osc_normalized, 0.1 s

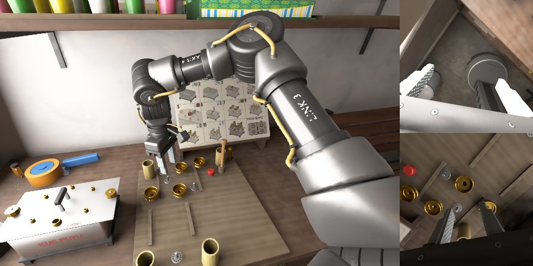R 554 -223 143, -5 -6 -100, -55 83 -3, 44. L 361 396 281, 0 0 -100, 10 -99 0, 110. Base. Head -34 32. Camera 124 -50 541, 70 -48 -52, -56 -83 0

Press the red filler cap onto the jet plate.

[-0.002, -0.143, -0.024, -0.011, 0.018, 0.088, 0.19, 0.000, 0.000, 0.000, 0.000, 0.000, 0.000, -1.00, 0.000, 0.000, 0.000, 0.000, 0.000]
